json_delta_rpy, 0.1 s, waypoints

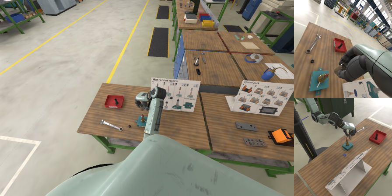R 327 -476 202, 1 -1 -100, 98 -18 1, 19, tips 20 37 148, 31 75 150, 9 75 150, -13 52 68. Base. Head -62 52. Camera 65 -66 926, 29 -54 -79, -88 -47 0

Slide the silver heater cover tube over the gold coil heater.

{"arm": {"position": {"x": -17.0, "y": 24.9, "z": 9.3}, "rotation": {"roll": 0.6, "pitch": 0.2, "yaw": 0.2}, "grip": 0.04, "thumb": {"thumb_x": 1.2, "thumb_y": 14.9, "thumb_z": -3.9}, "index": {"index_x": -1.2, "index_y": -6.2, "index_z": -1.6}, "middle": {"middle_x": -0.3, "middle_y": -7.0, "middle_z": -2.7}, "ring": {"ring_x": 0.0, "ring_y": 0.1, "ring_z": 0.0}}, "base": {"forward": -0.4, "left": 0.0, "turn_left": 0.0}, "head": {"pan": 0.4, "tilt": 0.0}}
